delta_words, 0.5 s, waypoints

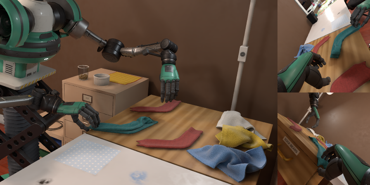R -147 488 990, 60 80 -5, 80 -60 -8, 31, tips 15 24 124, 21 70 125, 4 70 125, -13 71 122, -28 73 109. L 131 408 1139, 1 100 0, 1 0 100, 42, tips 15 -18 124, 21 -75 125, 4 -75 126, -13 -76 122, -27 -78 109. Base. Camera 670, 2 33 94, 100 -7 0

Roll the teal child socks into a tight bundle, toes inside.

R left 3 down 3 away 2 tipnear 1 tipright 8 open 1t500499500i500501500m500500500r500500500l500500500 L right 0 open 1t500500500i500499500m500500500r500499500l500499500 B501500500
